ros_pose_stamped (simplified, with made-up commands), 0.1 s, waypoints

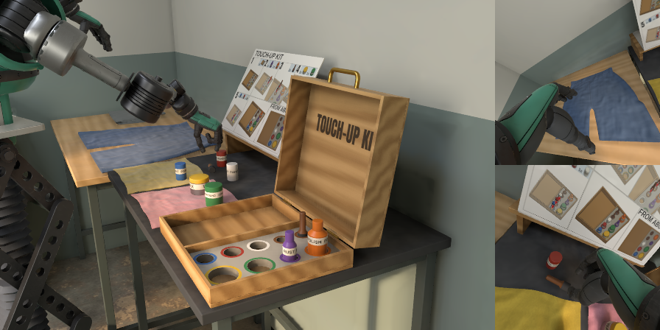R 564 -178 83, 7 9 -99, 79 -61 0, 16, tips 15 25 124, 15 68 125, 7 43 75, -10 40 66, -21 39 59. L 479 287 383, 0 0 -100, -100 1 0, 96, tips 15 12 123, 21 -106 124, 4 -106 125, -13 -107 122, -28 -104 102. Base. Camera -451 -1261 509, 70 64 -31, 66 -75 -3
right_pose: {position: {x: 0.5635, y: -0.1778, z: 0.0827}, orientation: {x: -0.896, y: -0.441, z: -0.051, w: 0.023}}
right_gripper: {position: 0.0158}
right_thumb: {thumb_x: 0.0151, thumb_y: 0.0250, thumb_z: 0.1244}
right_index: {index_x: 0.0148, index_y: 0.0683, index_z: 0.1251}
right_middle: {middle_x: 0.0066, middle_y: 0.0434, middle_z: 0.0747}
right_ring: {ring_x: -0.0102, ring_y: 0.0404, ring_z: 0.0663}
right_little: {little_x: -0.0211, little_y: 0.0392, little_z: 0.0593}
left_pose: {position: {x: 0.4790, y: 0.2872, z: 0.3834}, orientation: {x: -0.704, y: 0.711, z: 0.000, w: 0.000}}
left_gripper: {position: 0.0960}
left_thumb: {thumb_x: 0.0151, thumb_y: 0.0120, thumb_z: 0.1231}
left_index: {index_x: 0.0211, index_y: -0.1056, index_z: 0.1242}
left_middle: {middle_x: 0.0040, middle_y: -0.1062, middle_z: 0.1253}
left_ring: {ring_x: -0.0126, ring_y: -0.1069, ring_z: 0.1215}
left_little: {little_x: -0.0281, little_y: -0.1044, little_z: 0.1022}
base: {forward: 0.0000, left: 0.0000, turn_left: 0.000}

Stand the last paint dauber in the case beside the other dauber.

right_pose: {position: {x: 0.5754, y: -0.1626, z: 0.0582}, orientation: {x: -0.895, y: -0.442, z: -0.050, w: 0.019}}
right_gripper: {position: 0.0164}
right_thumb: {thumb_x: 0.0150, thumb_y: 0.0245, thumb_z: 0.1246}
right_index: {index_x: 0.0146, index_y: 0.0685, index_z: 0.1251}
right_middle: {middle_x: 0.0066, middle_y: 0.0433, middle_z: 0.0747}
right_ring: {ring_x: -0.0104, ring_y: 0.0406, ring_z: 0.0666}
right_little: {little_x: -0.0207, little_y: 0.0392, little_z: 0.0593}
left_pose: {position: {x: 0.4790, y: 0.2866, z: 0.3840}, orientation: {x: -0.707, y: 0.707, z: 0.000, w: 0.000}}
base: {forward: -0.0004, left: -0.0004, turn_left: 0.000}
